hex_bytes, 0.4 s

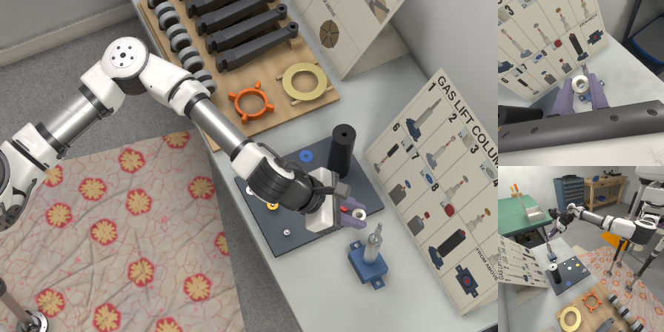R 189 1438 632, 74 67 -1, -1 0 -100, 24. Base. Camera 1682, -1 89 46, 100 1 0

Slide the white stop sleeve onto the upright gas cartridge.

8598607FC7EA813804FFF800800800
